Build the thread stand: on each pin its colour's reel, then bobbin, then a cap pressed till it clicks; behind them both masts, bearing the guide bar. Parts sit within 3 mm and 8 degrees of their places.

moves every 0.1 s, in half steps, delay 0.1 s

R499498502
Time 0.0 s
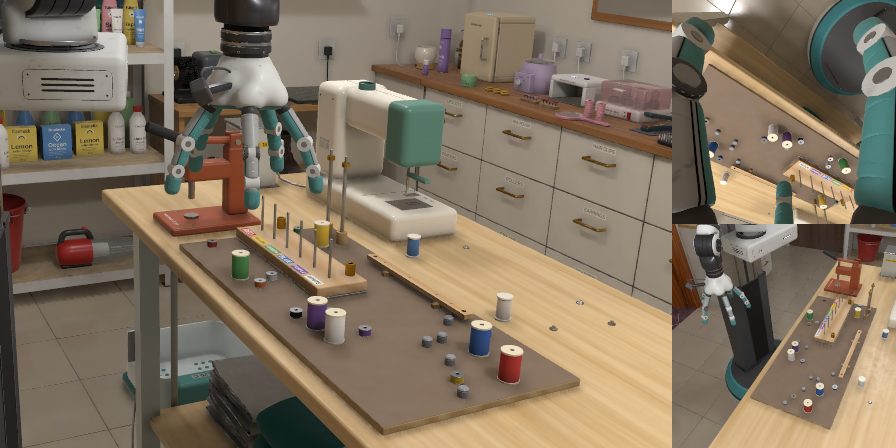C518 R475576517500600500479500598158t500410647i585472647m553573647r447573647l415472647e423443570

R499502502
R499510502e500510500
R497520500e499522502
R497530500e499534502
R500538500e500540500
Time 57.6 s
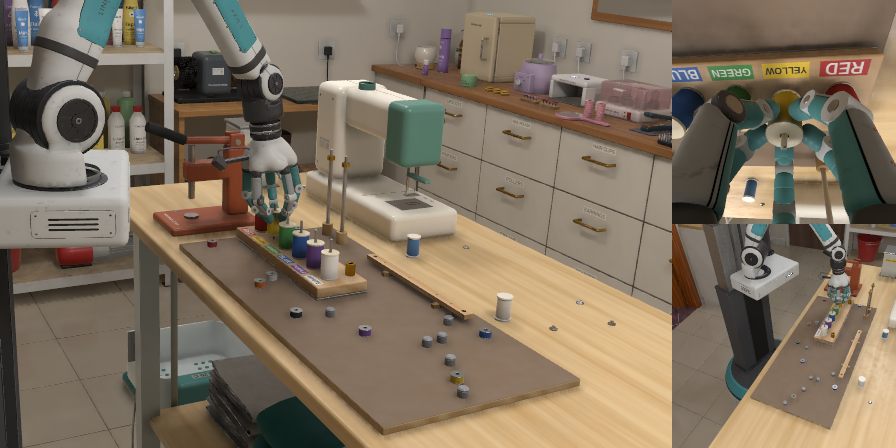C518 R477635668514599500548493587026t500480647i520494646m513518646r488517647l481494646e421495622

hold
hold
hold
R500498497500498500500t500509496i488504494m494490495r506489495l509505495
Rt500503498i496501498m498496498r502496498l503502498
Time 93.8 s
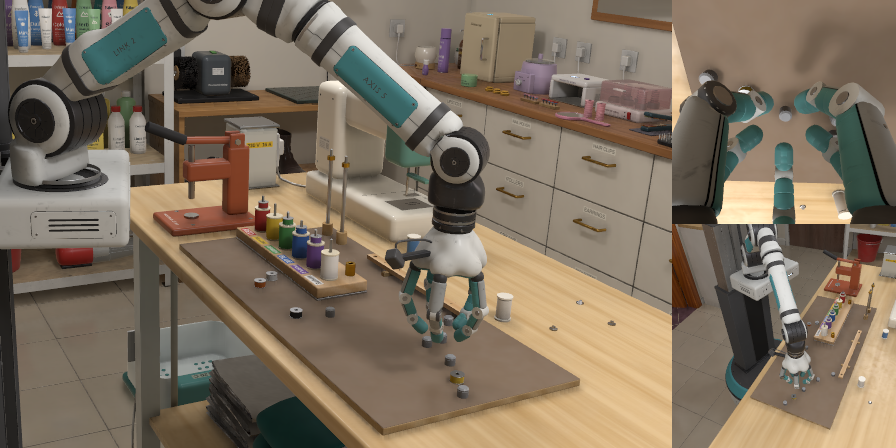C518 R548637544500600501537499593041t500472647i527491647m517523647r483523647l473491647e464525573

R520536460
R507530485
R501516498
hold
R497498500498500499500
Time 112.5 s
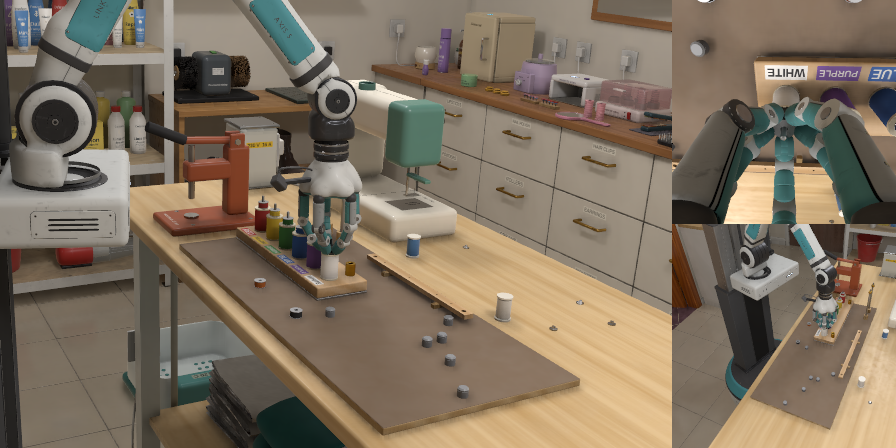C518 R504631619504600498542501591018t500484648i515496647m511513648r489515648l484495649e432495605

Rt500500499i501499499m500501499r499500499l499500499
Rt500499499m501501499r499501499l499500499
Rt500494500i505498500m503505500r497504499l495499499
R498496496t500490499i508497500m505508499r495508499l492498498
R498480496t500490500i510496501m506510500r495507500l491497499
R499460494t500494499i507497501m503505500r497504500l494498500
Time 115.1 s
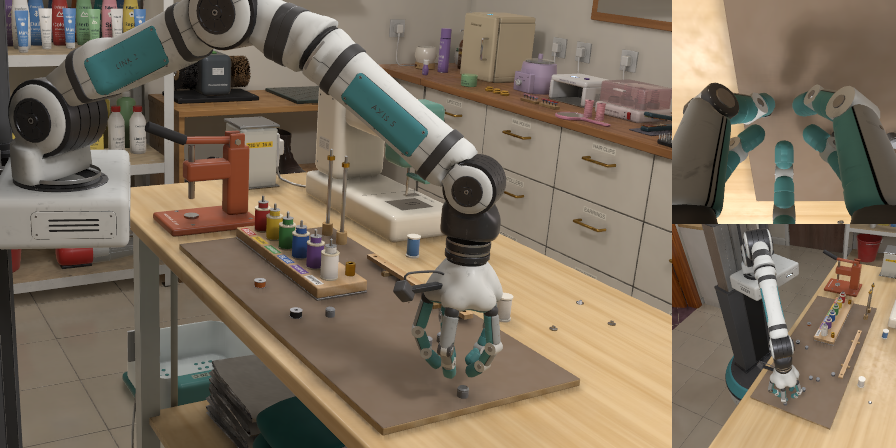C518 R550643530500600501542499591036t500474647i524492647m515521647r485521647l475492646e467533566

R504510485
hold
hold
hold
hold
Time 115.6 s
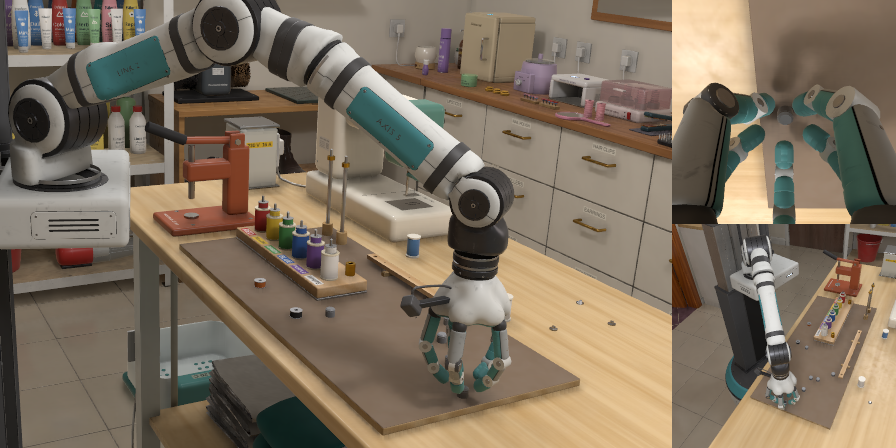C518 R551644528500600500542500591036t500474647i524492647m515521647r485521647l475492646e468535565

hold
R499496504
R498496506
hold
R497498500
hold
Rt500502500i498501500m499499500r501498500l501500500
R499506502t500505500i495502500m497496500r503496500l504501500
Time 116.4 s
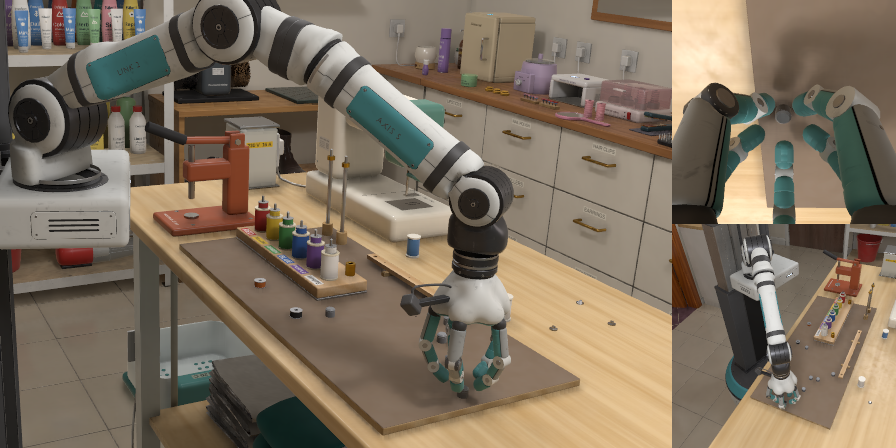C518 R551644528500600500542500591036t500474647i524492647m515521647r485521647l475492646e468535565

R500514500t500505500r503496500
R500518500t500505500i494501500m497496500r503496500l504502500
R497516500500502500500t500505500i494501500m497496500r503496500l504502500
R497510500t500505500i494502500m497496500r503496500l504502500
R499506502500500500500t500505500i494502500m497496500r503495500l505501500
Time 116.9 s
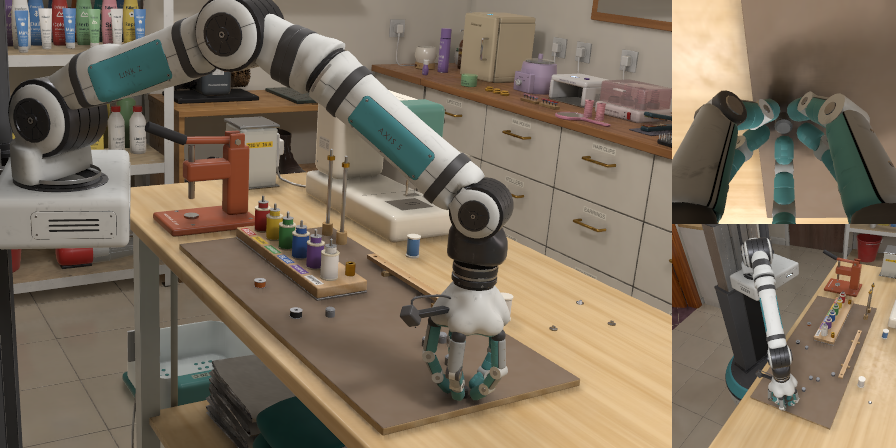C518 R551649528500600500543500590020t500483647i516495647m511515647r489515647l481494647e469537564

R499502502t500505500i494502500m497495500r503495500l505501500
Rt500506500i494502500m497495500r503495500l505501500
Rt500506500i493502499m497495500l505502500
R499498502t500500499i498501499m499499500r501499499l505502500
R494492510t500504497i492503496m496495497r505494496l505502497
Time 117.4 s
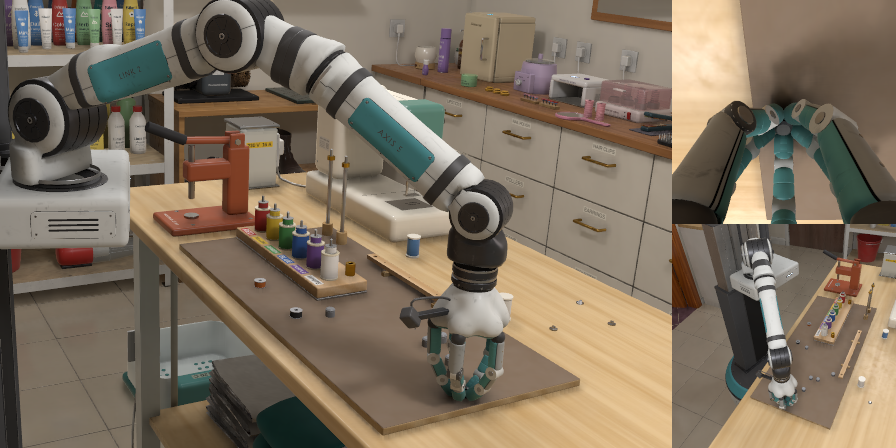C518 R551649528500600500542500591013t500486648i512496649m509511648r491512648l485495648e469537564

R486482523t500509494i487504492m493490492r509489492l510503493
R473472548t500513493i482506488m490486489r511485489l515505489
R461472572r511485489
R454472587
R451472590i484505490l514506492
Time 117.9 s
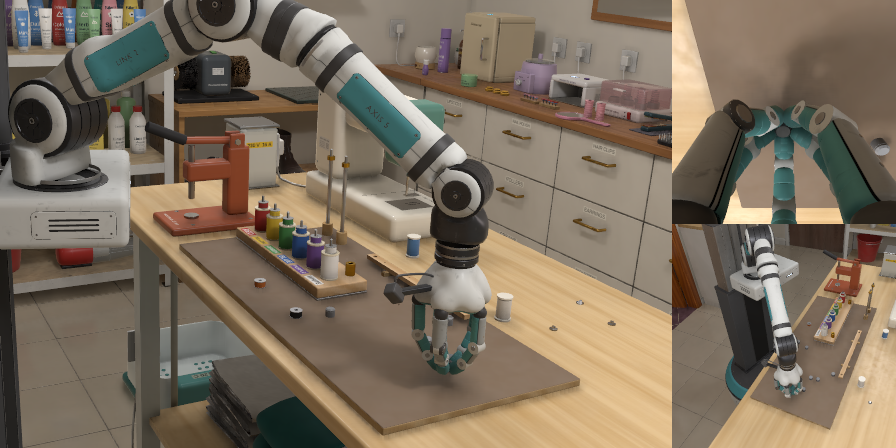C518 R544643543500600500542500591010t500488646i511497647m508510646r492511647l487495646e463524572

R451472590
R453472588
R453472588
R451474590
R451474590
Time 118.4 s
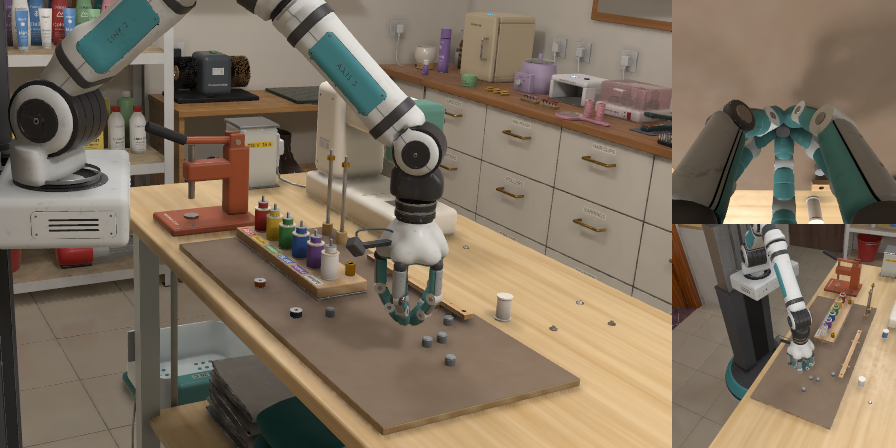C518 R530635570501600500542500591010t500488646i511497647m508510646r492512647l487495646e453509584

R453472588
R453472588
R453474588
R451474587t500511494i484504490m490488491r510485490l514507491
R451474587
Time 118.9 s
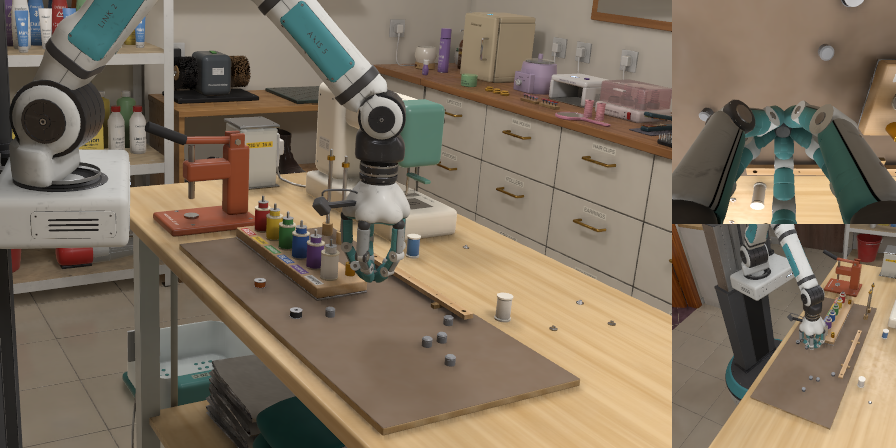C518 R517628594501600500543500591010t500488646i511497647m508510646r492511647l487495646e441500595

R453474588
R453474588
R455474582
R460478573
R471488551
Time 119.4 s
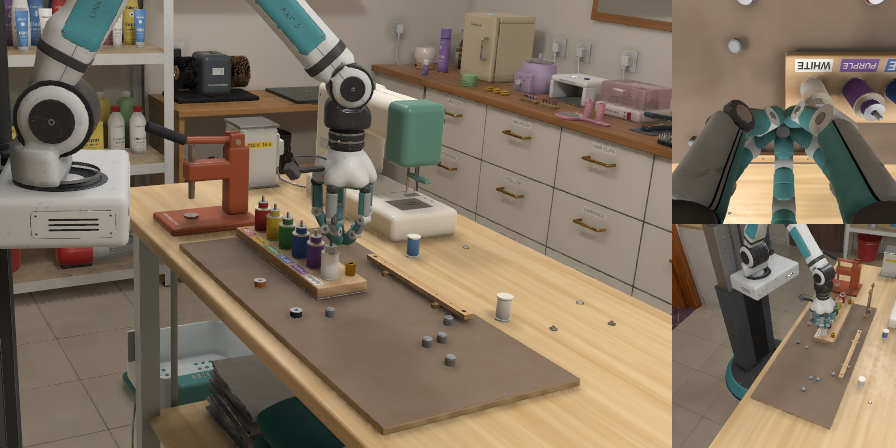C518 R507623615501600499543500591010t500488646i511497647m508510646r491511647l487495646e430494602

R482498531
R491500514i484503490l514508490
hold
hold
hold
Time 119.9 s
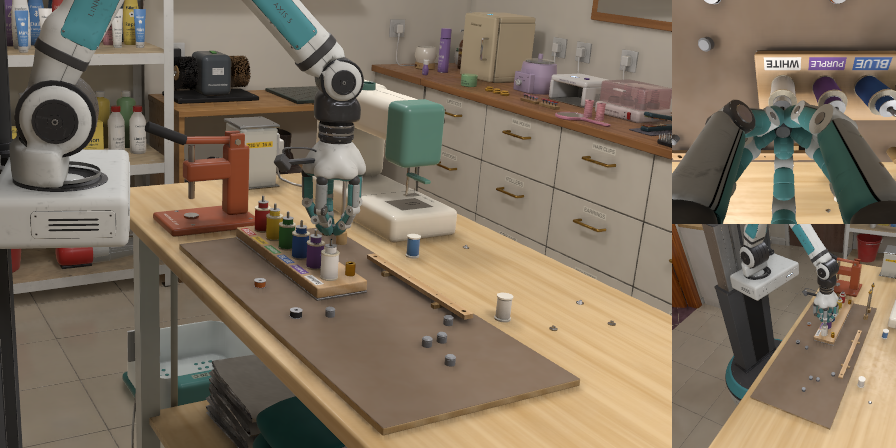C518 R504623619500600500542500591010t500488646i511496647m508510646r492512647l487496646e428494603

hold
hold
R499498494
hold
hold
hold
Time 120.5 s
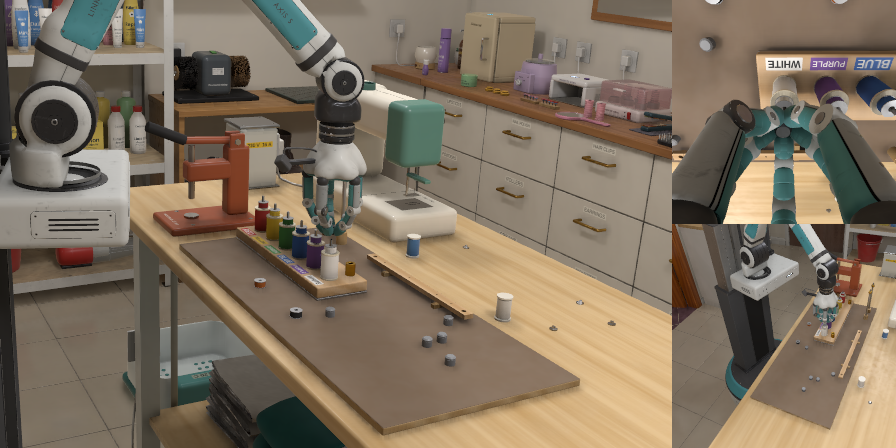C518 R504623619500600500542500591010t500488646i511496647m508510646r492512647l487496646e429494603

R497502497
R497506497
R497508497502500501500
R497508497
R497508497i485503491m489489491r510484489l514508491
R497508497
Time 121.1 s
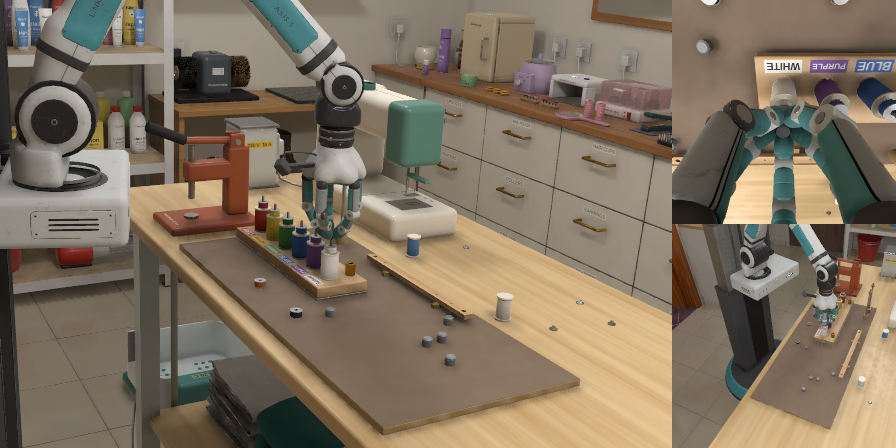C518 R504625619499600501542500591010t500488646i511496647m508510646r492512647l487496646e430494603

R498508499
R498508499
R498508499
R498508499
R498508499
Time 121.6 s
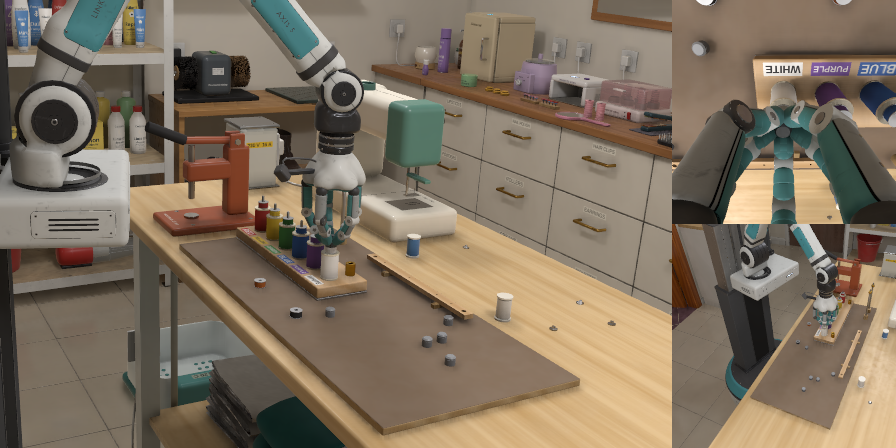C518 R504627619499600501542500591010t500488646i511496647m507510646r491511647l487496646e432495604

R498510499
R497512497
R498508499
R498504499
hold
R498504499
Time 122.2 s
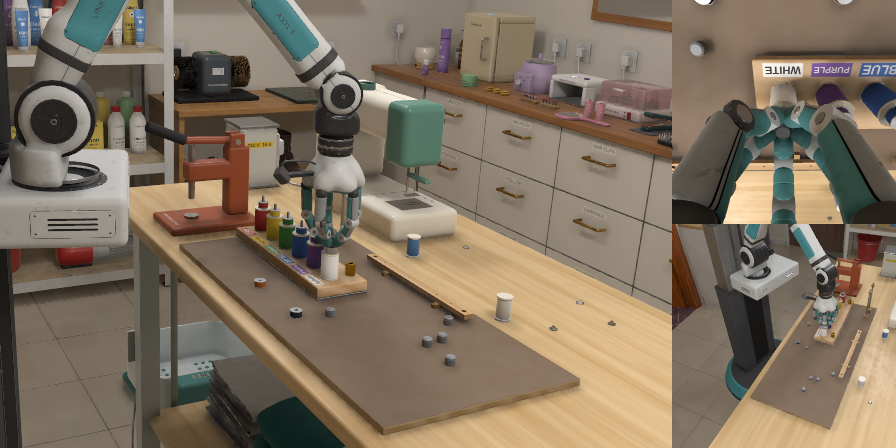C518 R504628619500600501542500591010t500488646i511497647m507510646r491511647l487496646e432495604

hold
hold
R498498499
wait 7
R498502499t500507496i490502495m493492494r507488493l510506494
R498504499500498500500t500502499i497501498m498498498r502496498l503502498
Rt500499500i501500500m500501500r500501500l499500500
Rr500501500
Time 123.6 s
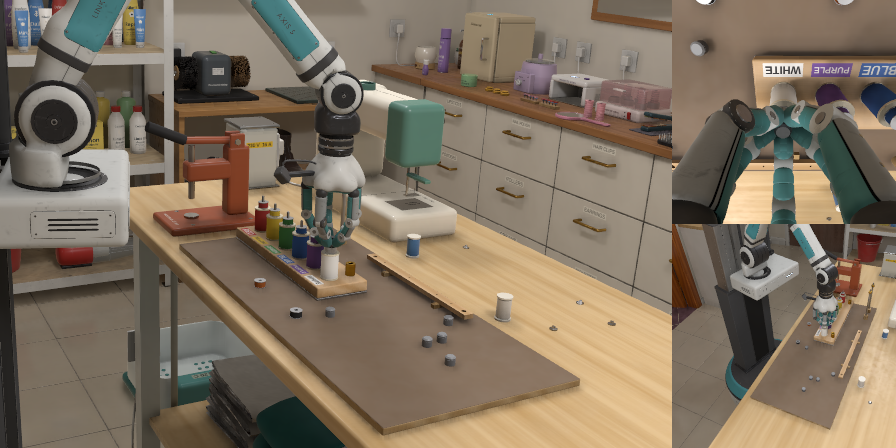C518 R504628619499600500542500591013t500486647i512496647m508511647r491512648l485495646e432495604

Rt500499500m500501500r500501500l499500500
R497500497i501499500m500501500r499501500l499500500
R498486496t500497500i503499500m502503500r498503500l497499500
R501468493t500492500i509497499m505506500r496506499l492498500
R514454477t500490500i511496499m506508500r495507499l490497500
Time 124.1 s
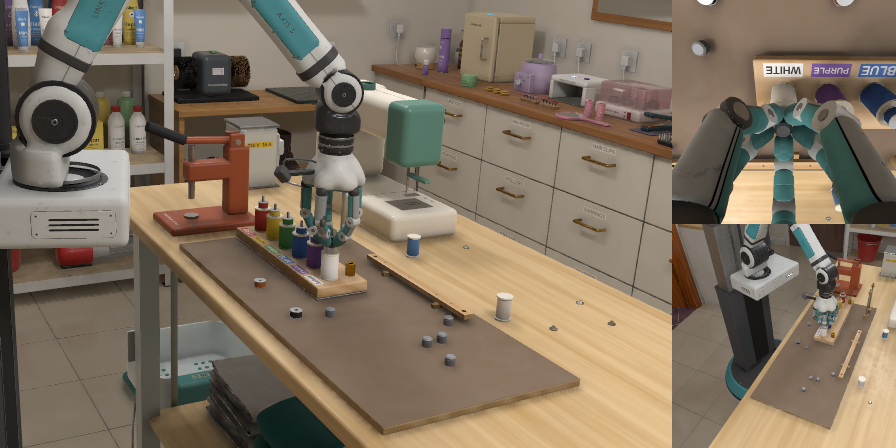C518 R504625618499600500542500591019t500483647i515495647m510514647r489515647l482494646e430494603

R529454456t500491500i510497500
R544480435
R551508423m502502500l499500500
R554526417
R552530419
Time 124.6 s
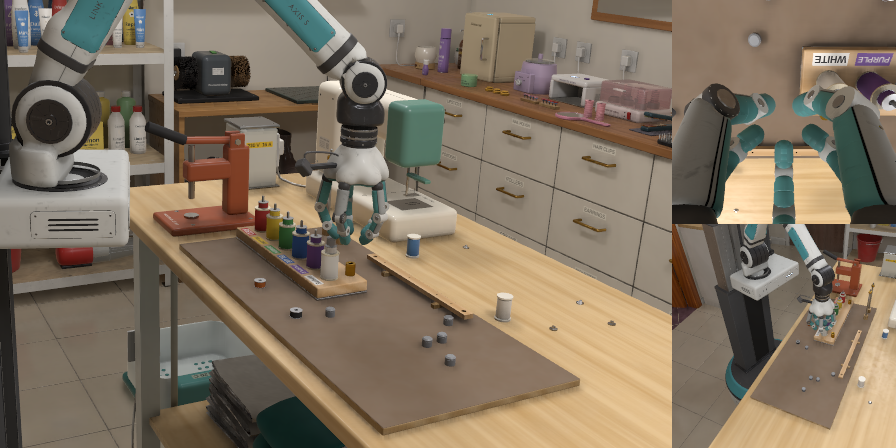C518 R516622602499600501542500591035t500474647i524492647m515520647r485521647l475492646e436497598

R551530420
R552530421
R554530420
R554532420
R552530421
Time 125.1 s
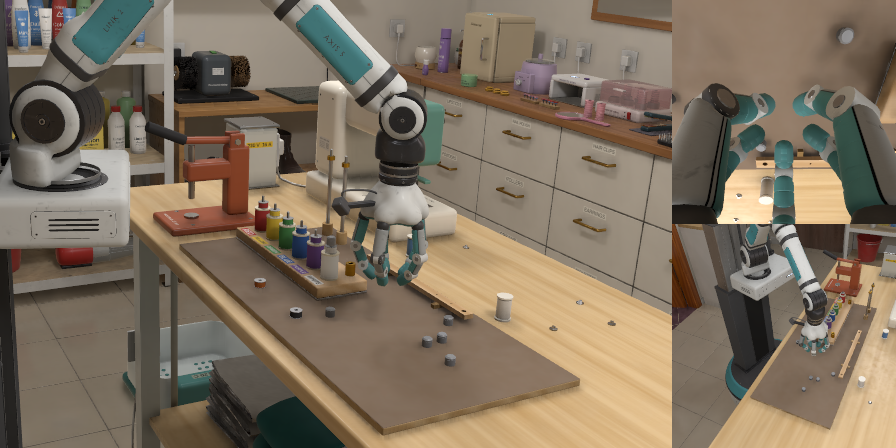C518 R532632578499600501542500591036t500474647i525492647m515521647r485521647l475492646e451507589

R552530421
R552530421498502496500
R552530421
R549528426498500499500
R541526435
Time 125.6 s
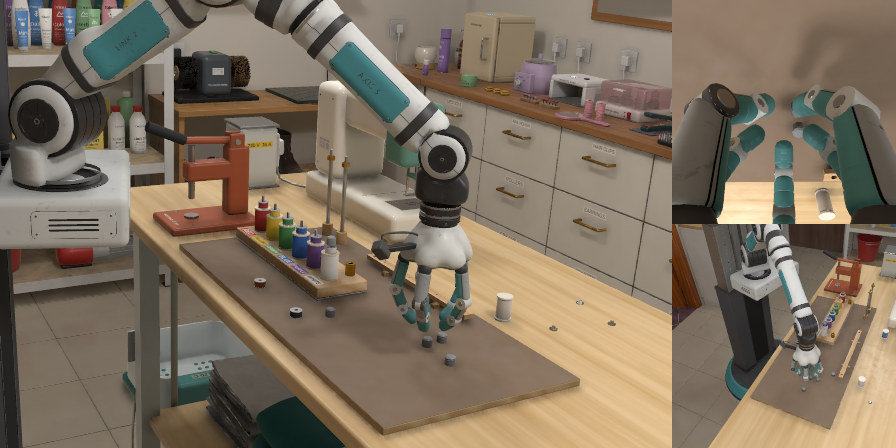C518 R545640559499600501542500591036t500474647i525492647m515521647r485521647l475492646e463521579

R529522456
R516518474
R506510490
hold
hold
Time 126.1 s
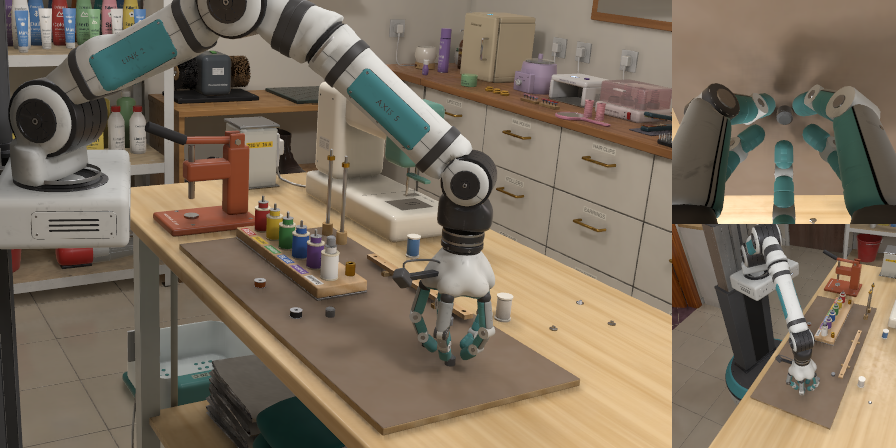C518 R550644552500600500542500591036t500474647i525492647m515521647r485521647l475492646e467527576

hold
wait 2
R497496503
hold
R499498502
hold
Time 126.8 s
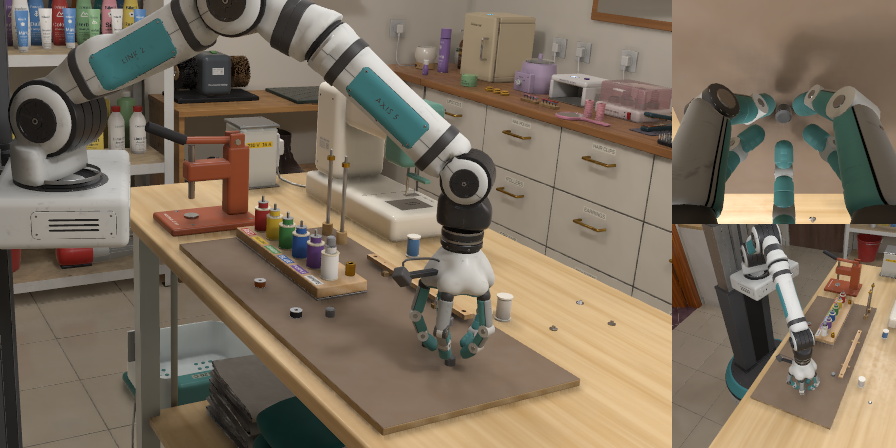C518 R550644552500600500542500591036t500474647i525492647m515521647r485521647l475492646e467527576

hold
R497506500t500504500i496501500m498497500r502497500l503501500
R497514500t500506500i495502500m497496500r503496500l504501500
R498518499i494502500m497496500r503496500l504501500
R500516500t500506500i494502500m497496500r503495500l504501500
R499512502t500505500i494502500m497496500r503495500l504501501
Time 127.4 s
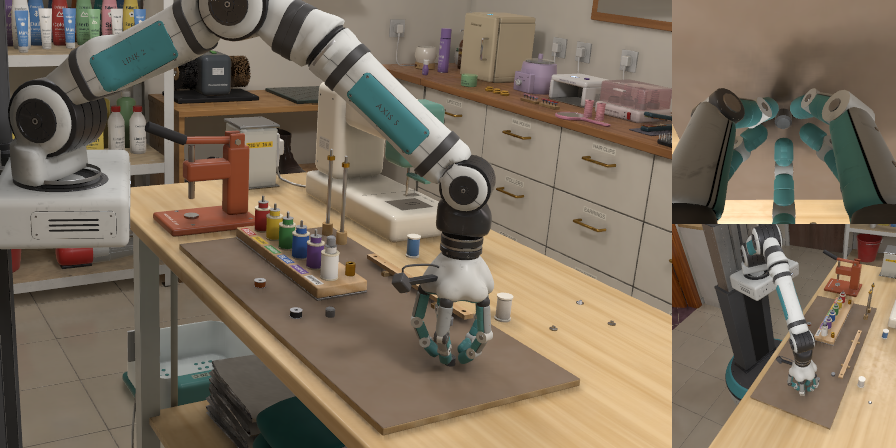C518 R550647552500600500542500591026t500480647i520494647m513517647r487517647l479493646e468529576

R499506502t500505500i494502500m497496500r504495500l504502501
R497502500t500506500i494502500m496496500r504495500l505502500
Rt500506499i494502499m496496499r504495499l506502499
Rt500506499i493502499m496495499l507502499
R497498500t500500499i498500499m499499500r501499499l506502500
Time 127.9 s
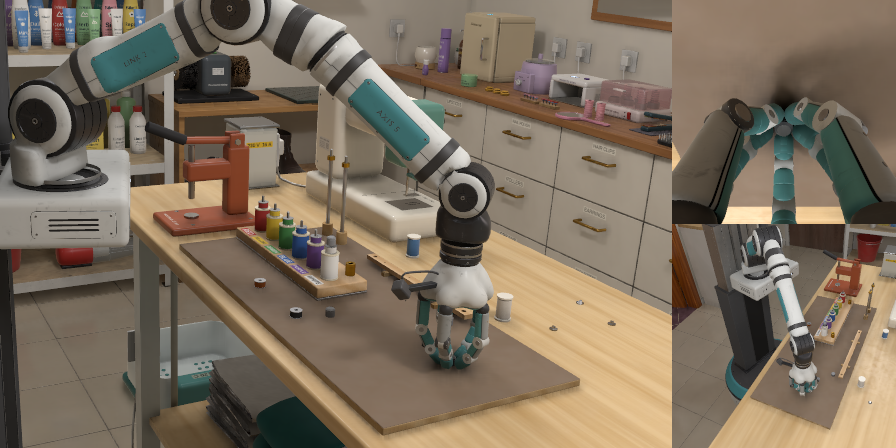C518 R550649552500600500542500591013t500487647i513496648m509512647r491512648l485495647e468529576

R496486502t500503498i495501497m498497498r503496497l503501498
R492470509t500507496i490503494m495492495r507491494l508503495
R476460535t500512494i484505490m491488491r510486491l513504491
R459462559t500512493i483506489m491487490r511485489l515505490
R450464576r511486490
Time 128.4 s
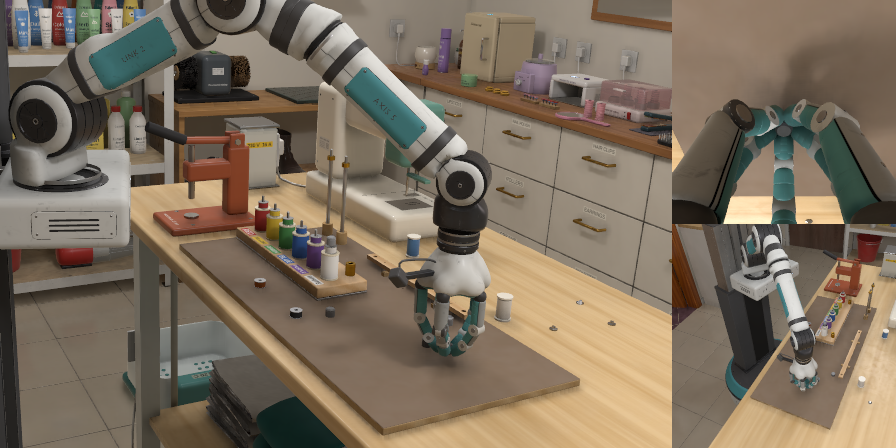C518 R546643557500600500542500591011t500488647i512496647m508511646r491512647l487496646e463521580

R446466580t500511494l514504491
R443468580i484505490
R443470580r509485490l514504492
R443470580
R445470582
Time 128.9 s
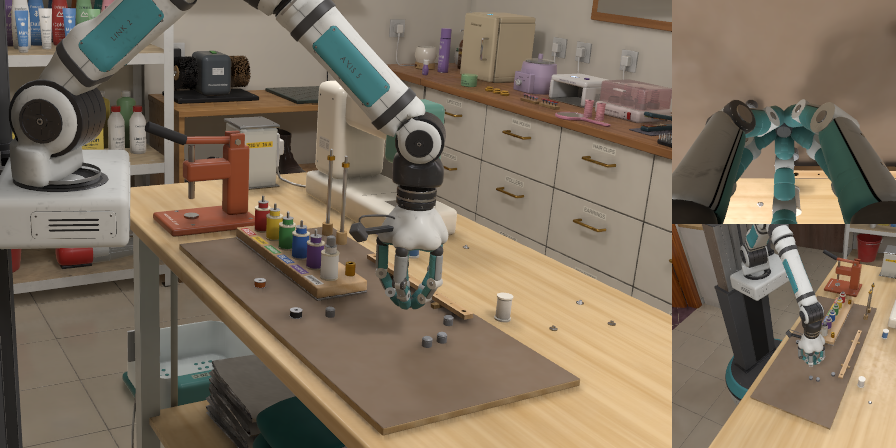C518 R531634581500600500542500591010t500488647i511496647m508511646r492512647l487496646e451507590

R445470582
R443470580
R445470579i484506490m491489492
R445470579
R445468579
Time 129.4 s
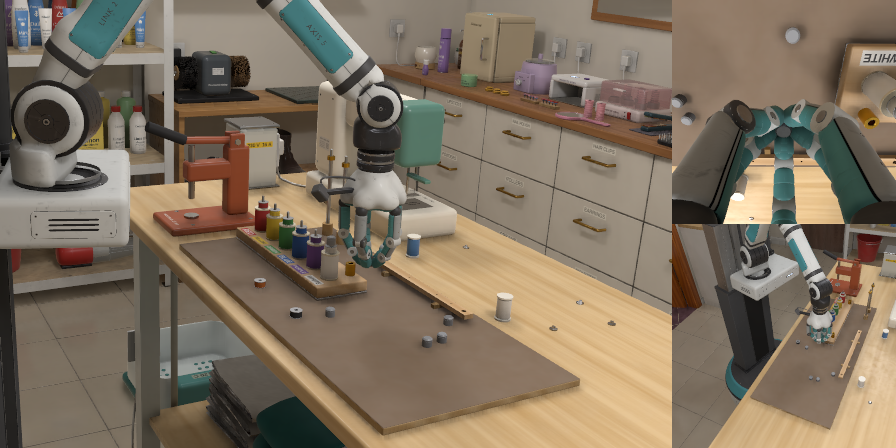C518 R517627601500600500542500591010t500488647i511496647m508511646r492511647l487496646e438498599

R445468579
R445470579
R445474579
R449484574
R453496565
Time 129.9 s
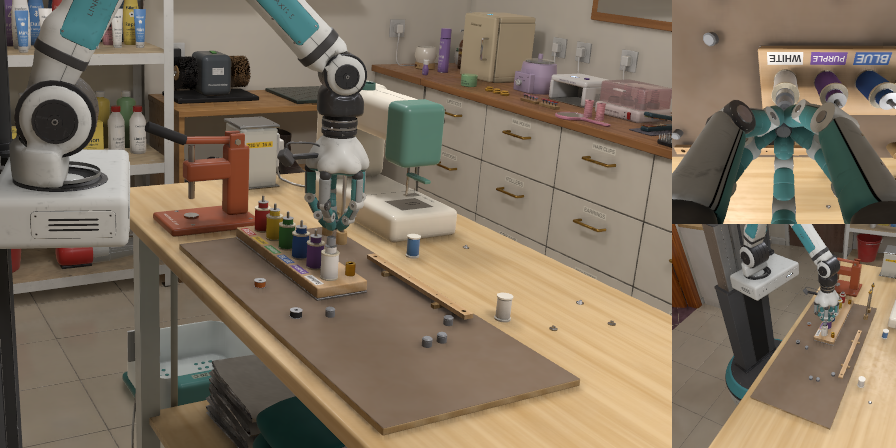C518 R503619624500600499542500591010t500488647i511496647m508511646r492511647l487496646e425492605

R471512541
R487524515
R496518502i485507490m491489492l515504491
hold
hold
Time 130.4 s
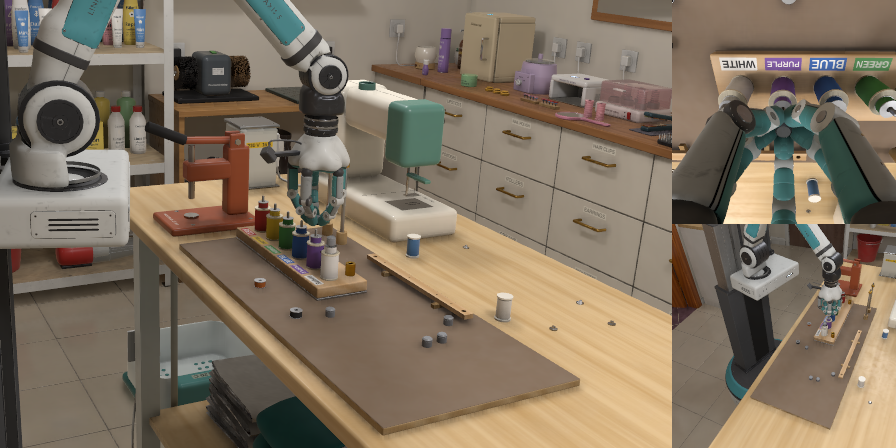C518 R498623632500600500542500591010t500488647i512497647m508511646r492511647l487496646e425493607

hold
R500498497
hold
R499498494
R499498494
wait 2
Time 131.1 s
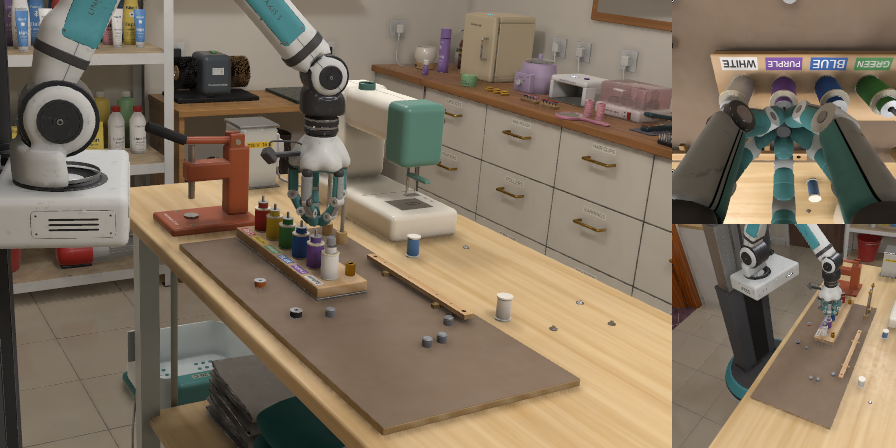C518 R498623631500600500542500591010t500488647i512497647m508511646r491511647l487496646e425493607

R498502499498500499500
R497506497497500500500
R497508497497500500500i484505490
R497508497
R497508497498500499500
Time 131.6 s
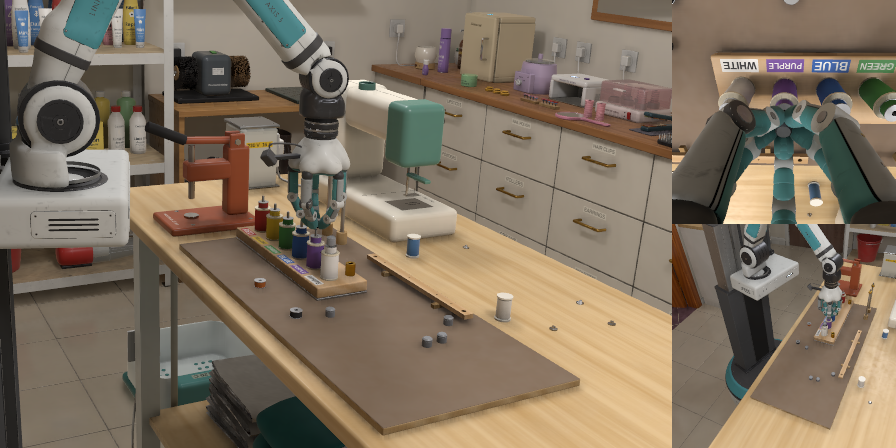C518 R498625631500600498542502591010t500488647i511497647m508511646r491511647l487496646e427493607

R500508497
R500508497
R498508499
R500510497
R500508497
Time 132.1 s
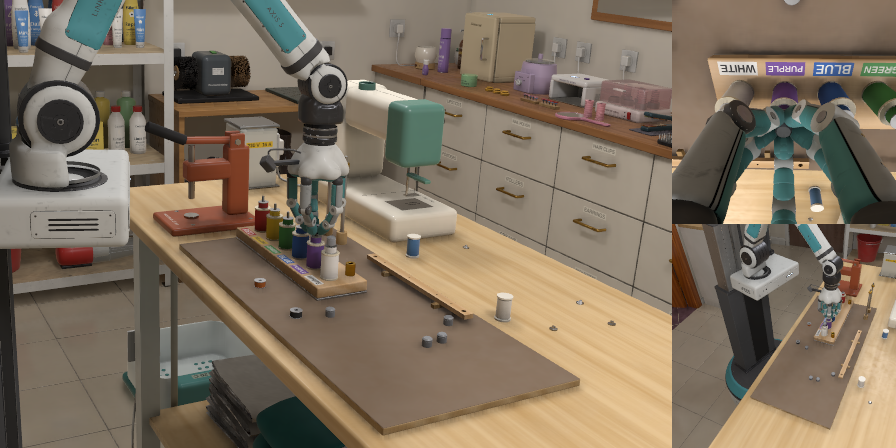C518 R498627631500600498542502591010t500488647i511497647m508511646r492511647l487495646e428494608

R500508497
R500510497
R500512497
R500506497
R500504497
R500504497
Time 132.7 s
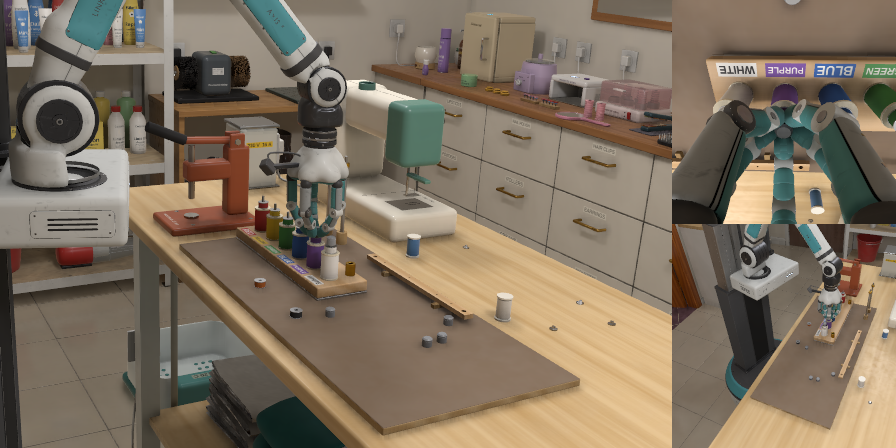C518 R497628631500600498542502591010t500488646i512496647m508511646r492511647l487495646e429494608

hold
hold
R500498497
hold
hold
Rt500512494i484506491l514505492
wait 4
R500502497500502500500t500511493i485505491m492490493r508487491l513504492
R500504497t500505497i493502496m496495497r504494497l506502497
Rt500499500i500500501m500501500r500500501l500500501
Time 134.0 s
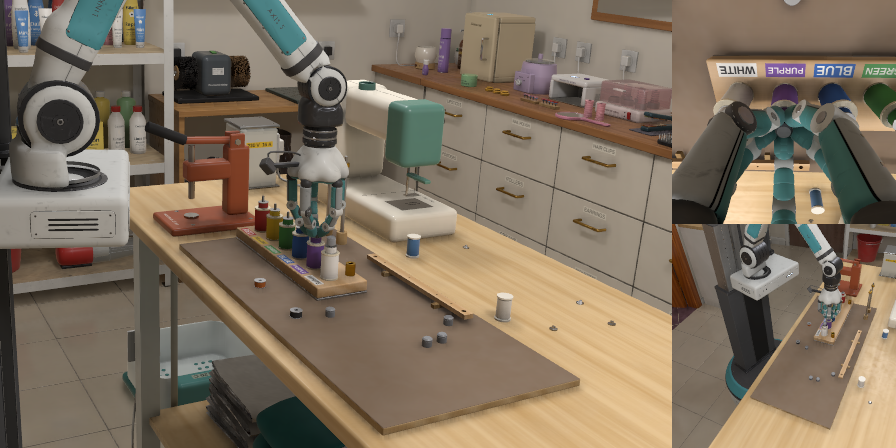C518 R497628631500600497543502590010t500488647i512497647m508511646r492511647l487496646e429494608

R500504497i501500500r500501500l499500500
Rt500499500m500501500r499500500
R498502499t500499500i500500499m500501500r499501499l499500499
R498486499t500498499i501500499m501501499r499501499l498499499
R499470492t500493500i506498499m503505500r497505499l494498500
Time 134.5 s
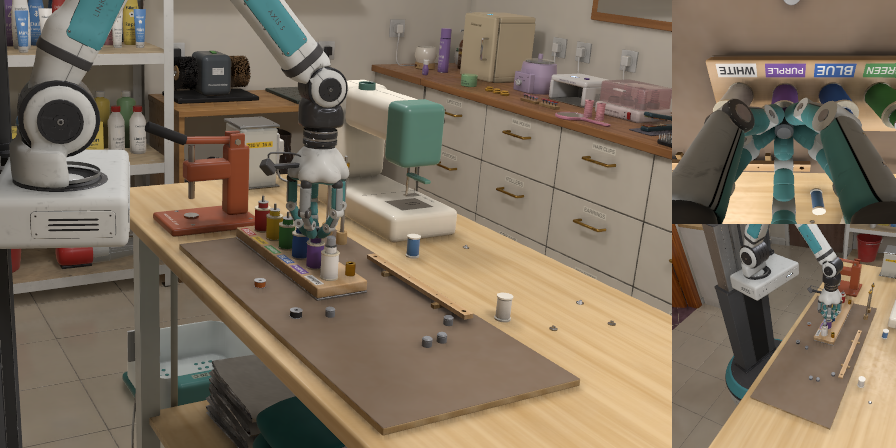C518 R498627631500600497543502590016t500485647i515496647m509513646r490513647l485495646e428494608

R504454470t500490499i510496498m505507500r495507499l491497500
R509454445t500489500i512496499m507509501r494508500l489496501
R513480422502500501500t500493500i508497501m505506501r496505501l493498501
R516510409t500497500i503499501m502503500l497499501
R518526403
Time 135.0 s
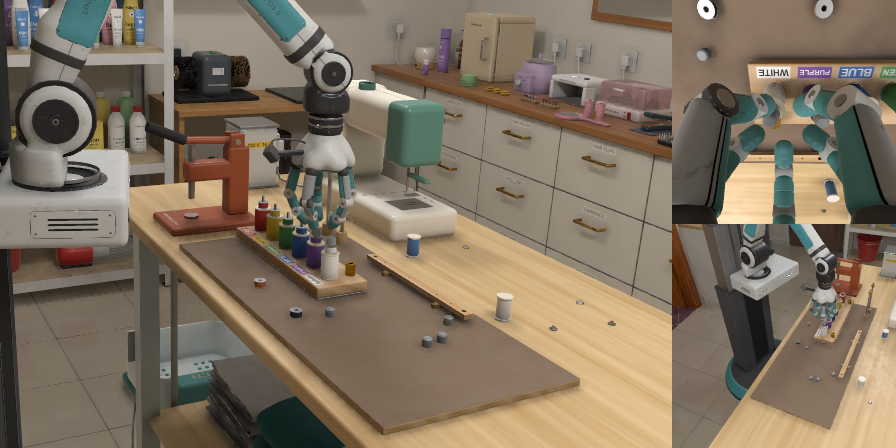C518 R501621616500600499543501590036t500474647i525492647m515522647r485521647l474492647e425492602

R518534403501500498500m500499500l501500500
R516544409
R514554418
R510566441
R505572463500500500500
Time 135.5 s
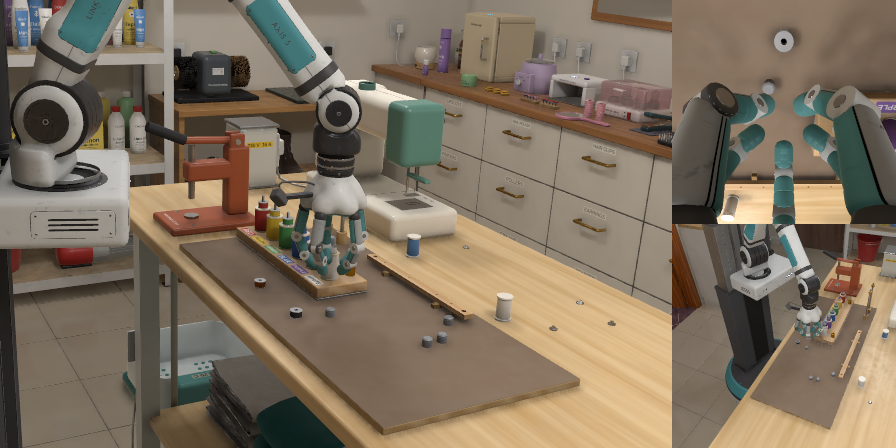C518 R505637593500600500543500590036t500474646i525492647m515521647r484521647l475492647e436497595

R503558481
R501538493
R497516500
R497504500
hold
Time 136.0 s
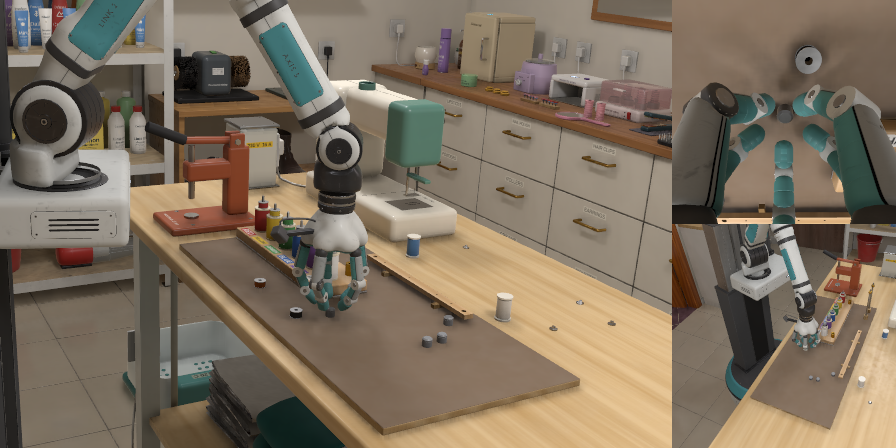C518 R505644591500600500543500590036t500474646i525492647m515521647r484521647l475492647e443501594

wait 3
R499498502
hold
R497498500
hold
hold
R498506499t500501500i498500500m498498500r502498499l502501500
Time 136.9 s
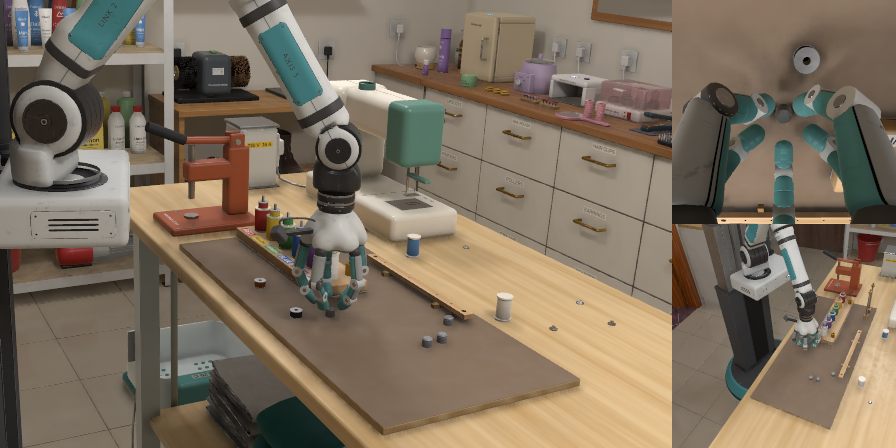C518 R505644591500600500543500590036t500474646i525492647m515521647r484521647l475492647e443501594

R498514499501498498500t500505500i495501500m497496500r504495499l505502500
R498518499m497496500
R498518499500500500500t500505500i495502500m497495500r503496500l505502500
R498514499t500505500i495502500m496495500r503496500l506502500
R500508500t500505500i495502500m496495500l505502500
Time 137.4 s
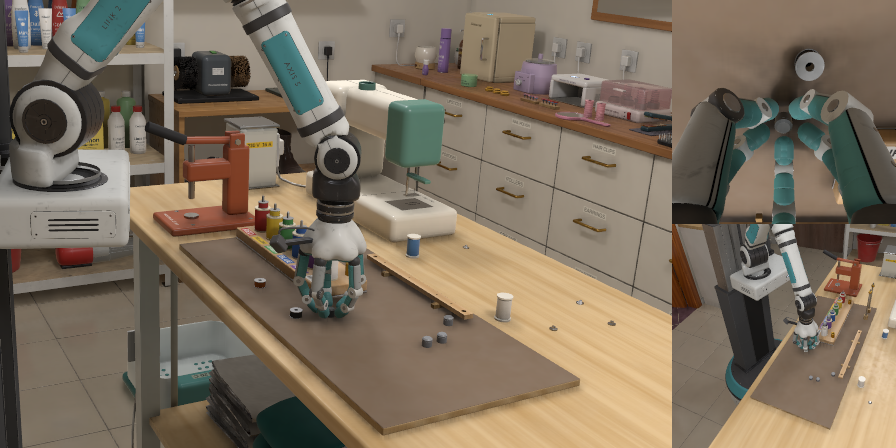C518 R505649591500600500542500591023t500480646i519494647m512516647r489516647l481494647e446503594

Rt500505500i495502499m496495499r503496500l506502499
R498500499t500505500i494502499m496495499r503496500l506502499
Rt500505500i495502500m496495499r503496500l506502500
R498498499t500503500i498501500m499500500r503496500l501500500
R490488502t500502499i497501498m497497498r502497498l503501498
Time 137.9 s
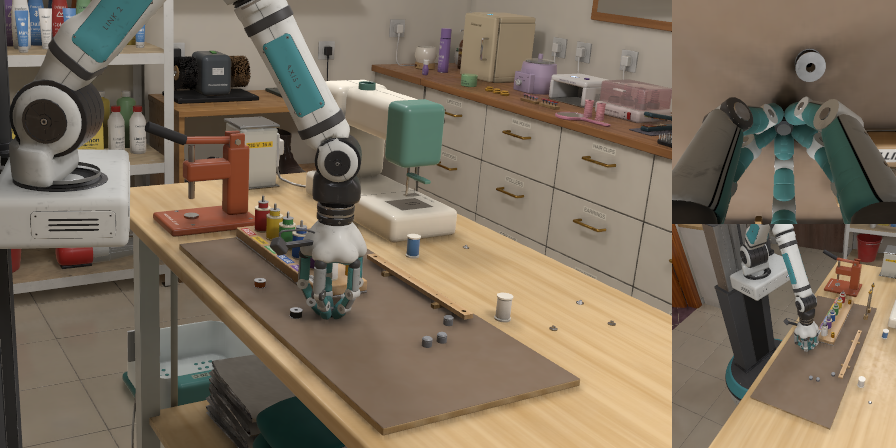C518 R505649591500600500542500591013t500486647i514496648m509512648r492512648l486496648e446503594

R480478512t500506496i491502494m494492494r505493494l509503494
R456470528t500510494i486504491m491487491r508488491l515504491
R433468543t500511493i485504490m491486490r509488490l516505490
R424464551i486504492r508488492
R423462555i486504492
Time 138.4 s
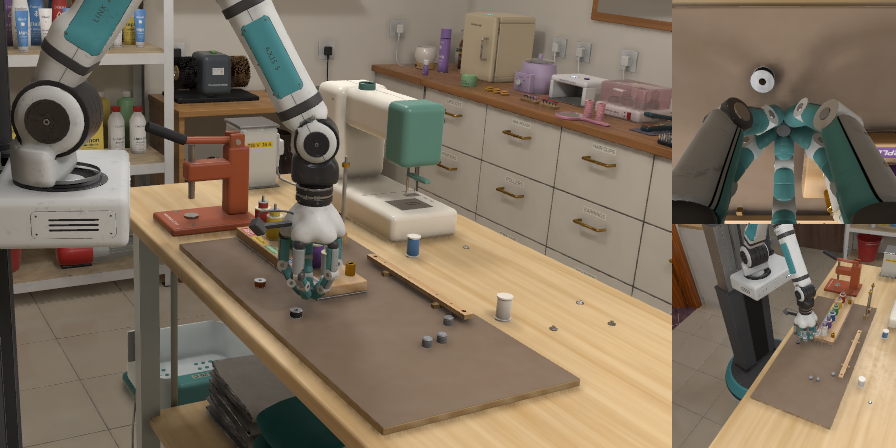C518 R492641600500600500542500591010t500486646i512496646m507510646r493511646l487496646e433495598

R430460562l515504491
R444460570m492488492
R469458581
R497458588
R521460590
